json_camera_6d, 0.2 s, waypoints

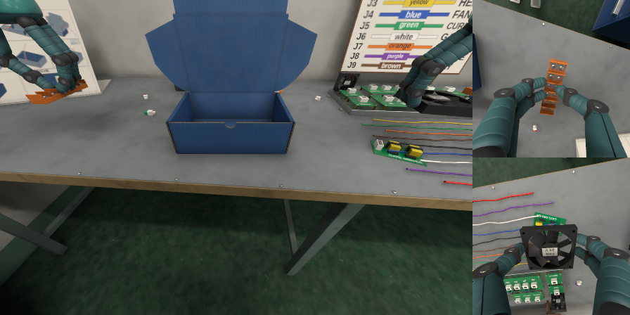R 344 -101 262, 2 68 73, -98 -12 14, 75, tips 0 -49 146, 12 43 147, -12 43 146. L -340 -138 294, -1 74 67, -99 9 -12, 12, tips 0 15 144, 12 -15 146, -12 -15 146. Base. Head 0 42. Camera 1024, 0 -74 -67
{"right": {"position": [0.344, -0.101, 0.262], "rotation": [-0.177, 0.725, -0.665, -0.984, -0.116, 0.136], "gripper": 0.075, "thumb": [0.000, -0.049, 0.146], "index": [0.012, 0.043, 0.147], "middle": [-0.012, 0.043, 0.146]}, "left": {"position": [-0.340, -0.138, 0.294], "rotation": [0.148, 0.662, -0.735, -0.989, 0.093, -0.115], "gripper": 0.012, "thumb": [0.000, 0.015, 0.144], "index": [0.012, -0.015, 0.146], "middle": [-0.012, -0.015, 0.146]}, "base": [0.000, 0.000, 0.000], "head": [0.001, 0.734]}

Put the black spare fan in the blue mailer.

{"right": {"position": [0.233, -0.116, 0.284], "rotation": [-0.201, 0.723, -0.661, -0.979, -0.134, 0.152], "gripper": 0.060, "thumb": [0.000, -0.035, 0.145], "index": [0.012, 0.031, 0.146], "middle": [-0.012, 0.031, 0.146]}, "left": {"position": [-0.340, -0.138, 0.294], "rotation": [0.148, 0.662, -0.735, -0.989, 0.094, -0.114], "gripper": 0.000, "thumb": [0.000, 0.007, 0.141], "index": [0.012, -0.008, 0.143], "middle": [-0.012, -0.007, 0.143]}, "base": [0.000, 0.000, -0.001], "head": [0.002, 0.734]}
